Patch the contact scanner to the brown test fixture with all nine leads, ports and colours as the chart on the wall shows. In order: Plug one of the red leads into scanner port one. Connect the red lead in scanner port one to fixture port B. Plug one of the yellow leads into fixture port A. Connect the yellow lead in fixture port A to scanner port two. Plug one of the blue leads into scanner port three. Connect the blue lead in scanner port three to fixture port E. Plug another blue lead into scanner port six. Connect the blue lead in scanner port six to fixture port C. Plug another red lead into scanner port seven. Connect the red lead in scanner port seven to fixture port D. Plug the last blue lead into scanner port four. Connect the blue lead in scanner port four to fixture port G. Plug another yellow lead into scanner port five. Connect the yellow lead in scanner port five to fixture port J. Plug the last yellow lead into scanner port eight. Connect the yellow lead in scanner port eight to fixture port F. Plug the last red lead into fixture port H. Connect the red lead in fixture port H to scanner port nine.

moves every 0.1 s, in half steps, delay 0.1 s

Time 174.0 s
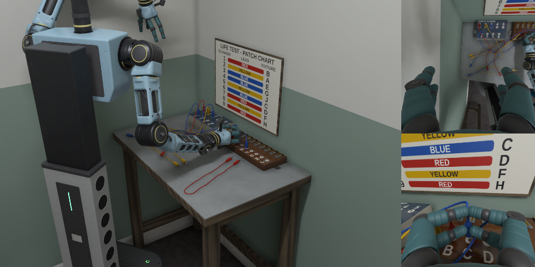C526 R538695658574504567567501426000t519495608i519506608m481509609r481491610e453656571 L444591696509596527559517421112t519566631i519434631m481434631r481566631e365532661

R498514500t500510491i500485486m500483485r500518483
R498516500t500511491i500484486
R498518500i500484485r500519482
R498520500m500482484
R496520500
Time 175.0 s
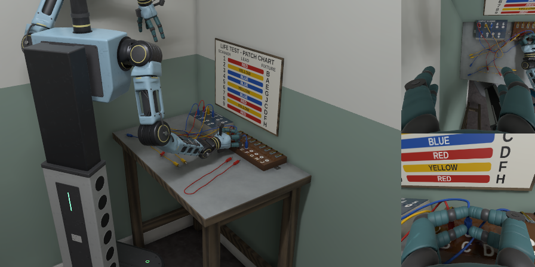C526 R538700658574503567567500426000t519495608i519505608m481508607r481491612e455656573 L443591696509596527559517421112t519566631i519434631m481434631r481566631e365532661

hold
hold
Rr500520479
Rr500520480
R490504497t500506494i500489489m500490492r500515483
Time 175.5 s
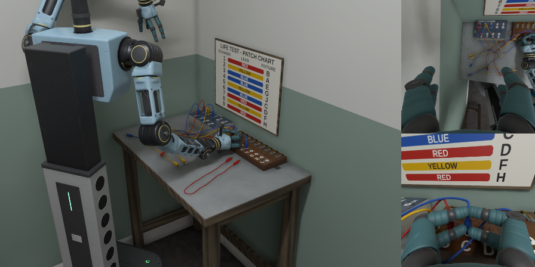C526 R538700658574503567567500426000t519495608i519505608m481507606r481490612e456656573 L444591696509596527559517421112t519566631i519434631m481434631r481566631e365532661

R484500491500498502500t500494499i500503497m500502499r500502492
R467488474500494504500t500484501i500515501m500514503r500489496
R448468457500490508500t500485502i500518502m500519505r500483501
R427436446503482514500t500485502i500517502m500518504
R411406446505470524500t500493501i500508501m500509502
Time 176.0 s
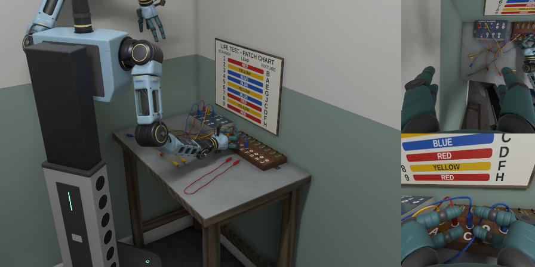C526 R533698654572506569569502428021t519481608i519519609m481518608r481482608e453655568 L444592696509596527559517421112t519566631i519434631m481434631r481566631e365532661

R406388473504458538500m500503501
R404386507499448550500t500500501
R402402543489442561500t500501500i500499500m500499500
R397422567481440565500
R390448580473442565500
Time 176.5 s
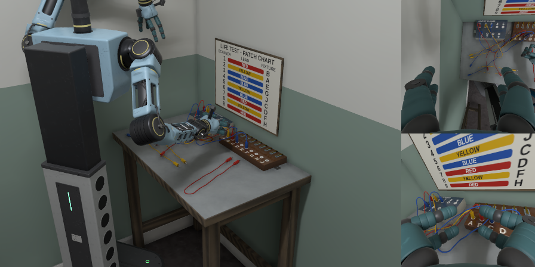C526 R515679653544525586583525450031t519477609i519523609m481524609r481477609e454639544 L444591696509596527559517421112t519566631i519434631m481434631r481566631e365532661

R382470582465444564500e613484518
R376490576455448562500e613504546
R371504569447452557500e614516570
R365518555437460551500e603528593
R360528543428466542500
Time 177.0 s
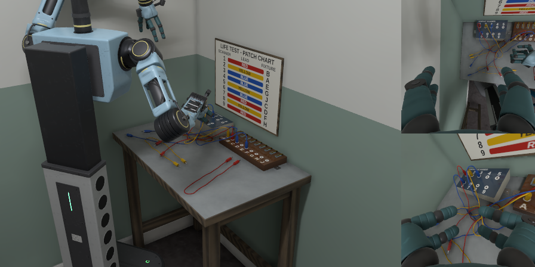C526 R490676668495558582581550469030t519477609i519523609m481523609r481477609e473637548 L444591696509596527559517421112t519566631i519434631m481434631r481566631e365532661

R357540531421476530500
R359552523419482520500
R365566517416490506500
R375576514417494492500
R392584511421496476500
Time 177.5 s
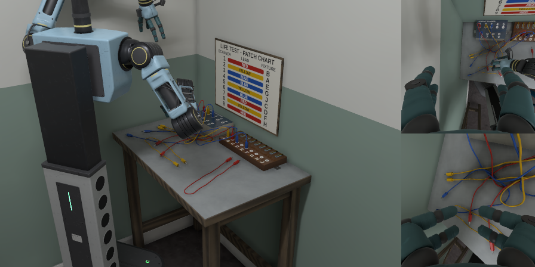C526 R462687674474588540577544453030t519477609i519523609m481523609r481477609e485647573 L444591696509596527559517421112t519566631i519434631m481434631r481566631e365532661

R414586508428496464500
R442572503444498461500
R466554498462498468500
R484530495479500479500
hold
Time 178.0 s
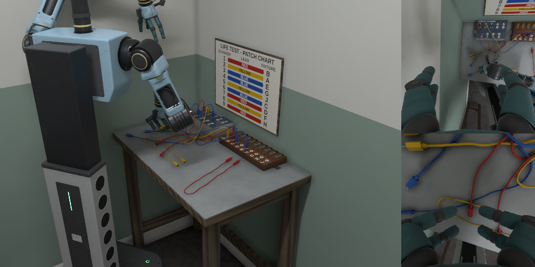C526 R449703674494600499582504443030t519477609i519523609m481523609r481477609e476654601 L444591696509596527559517421112t519566631i519434631m481434631r481566631e365532661

R496504498
hold
R498500500
hold
hold
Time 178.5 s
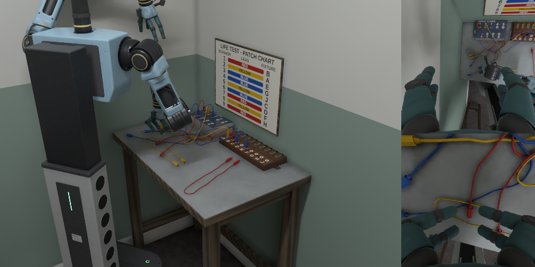C526 R448704674497600497582501443030t519477609i519523609m481523609r481477609e474654603 L444591696509596527559517421112t519566631i519434631m481434631r481566631e365532661

R502522500504504496500t500504500i500497500m500496500r500503500
R506546500510510492500t500505500i500495500m500495500r500505500
R508560500511512489500t500505500m500495500
R508560500511512489500t500505500i500495500m500495500r500505500
R506546500t500505500i500495500m500495500r500505500
